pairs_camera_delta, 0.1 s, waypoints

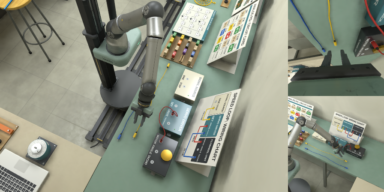R -30 147 1162, -23 84 49, 87 40 -28, 30. Camera 1198, 0 -45 -90

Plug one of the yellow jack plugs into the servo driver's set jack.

position x=-1 y=+7 z=+15 rotation rx=-1.7 ry=-5.6 rz=-1.1
